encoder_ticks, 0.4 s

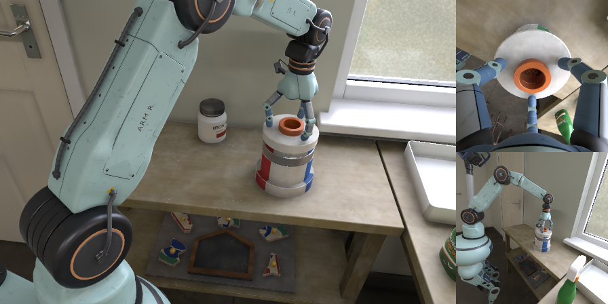R joints 20 28 82 3 63 50, 519 -183 188, 1 1 -100, 33 -94 0, 94, tips 0 -55 147, 48 28 147, -48 28 147. Torso joints 291. Base. Camera -242 -322 693, 72 30 -62, 40 -92 3
2273,2369,2986,2083,2762,2611,94,0,-55,147,48,28,147,-48,28,147,291,0,0,2048

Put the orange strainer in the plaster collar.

2283,2330,2961,2083,2826,2604,95,0,-55,147,49,28,147,-48,28,146,291,0,0,2048
